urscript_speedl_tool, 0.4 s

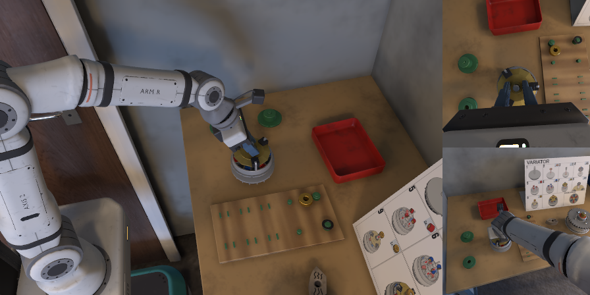R 8 730 589, 42 91 7, 17 0 -98, 25. Camera 829, -7 78 63, 100 9 0

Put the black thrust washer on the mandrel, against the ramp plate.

speedl(in_tool([0.014, 0.000, -0.033, 0.01, 0.00, 0.00]), a=5)
rq_move(162)
